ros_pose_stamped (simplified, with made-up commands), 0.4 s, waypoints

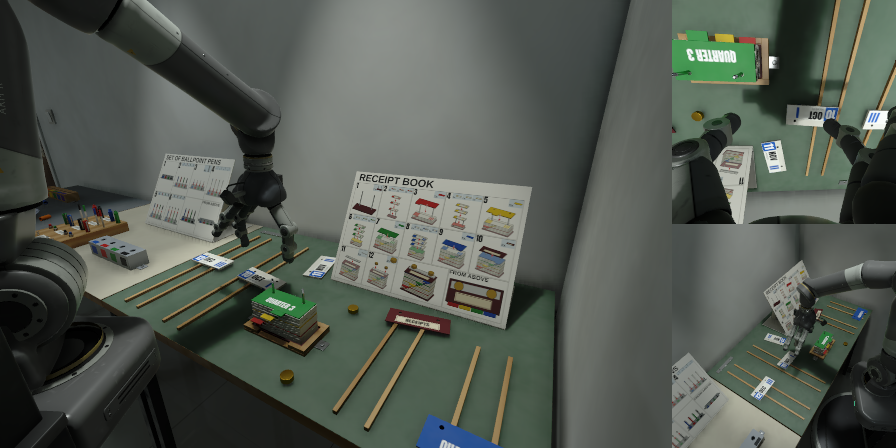R 390 -217 147, 3 5 -100, 48 87 5, 109, tips 0 -69 176, 30 125 157, 0 64 178, -30 125 157. Base. Camera -286 -436 449, 93 7 -35, 7 -100 -3
pose: {position: {x: 0.3902, y: -0.2173, z: 0.1469}, orientation: {x: 0.250, y: 0.968, z: 0.027, w: 0.006}}
gripper: {position: 0.1095}
thumb: {thumb_x: 0.0000, thumb_y: -0.0692, thumb_z: 0.1759}
index: {index_x: 0.0303, index_y: 0.1246, index_z: 0.1569}
middle: {middle_x: 0.0000, middle_y: 0.0635, middle_z: 0.1781}
ring: {ring_x: -0.0303, ring_y: 0.1249, ring_z: 0.1568}
base: {forward: 0.0000, left: 0.0000, turn_left: 0.000}

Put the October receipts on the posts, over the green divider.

pose: {position: {x: 0.4580, y: -0.1827, z: 0.0869}, orientation: {x: 0.250, y: 0.967, z: 0.048, w: 0.016}}
gripper: {position: 0.1017}
thumb: {thumb_x: 0.0000, thumb_y: -0.0644, thumb_z: 0.1759}
index: {index_x: 0.0303, index_y: 0.1246, index_z: 0.1568}
middle: {middle_x: 0.0000, middle_y: 0.0596, middle_z: 0.1785}
ring: {ring_x: -0.0303, ring_y: 0.1234, ring_z: 0.1573}
base: {forward: 0.0004, left: 0.0000, turn_left: 0.000}
